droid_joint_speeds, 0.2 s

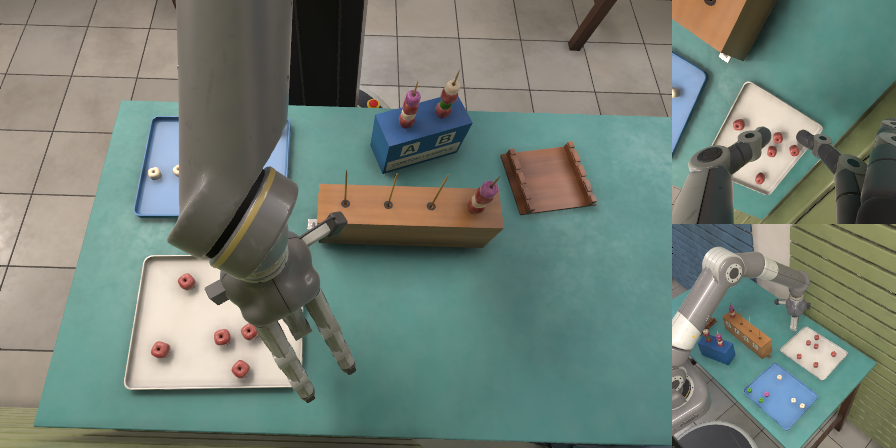R joints -12 47 -7 84 -6 56 -53, 694 97 944, 3 3 -100, 76 65 4, 33, tips 0 -29 176, 30 123 159, 0 27 178, -30 125 157. Torso joints 828. Base. Camera 797 184 1512, -36 -5 -93, -17 98 1

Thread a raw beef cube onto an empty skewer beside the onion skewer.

[0.31, 0.42, 0.11, -0.38, -0.06, -0.05, -0.47, 0.78, 0.000, 0.000, 0.000, 0.000, 0.000, 0.000, 0.000, 0.000, 0.000, 0.000, 0.000, 0.000, 0.000, 0.000, 0.000, 0.00]
